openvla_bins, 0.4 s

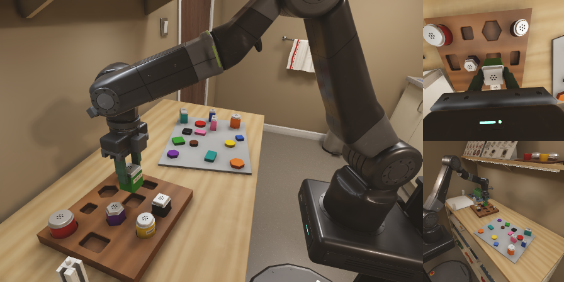R -203 79 581, -8 87 49, 33 -45 83, 43. Camera 497, 8 -86 -50

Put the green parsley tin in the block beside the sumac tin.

127 142 136 128 130 129 75
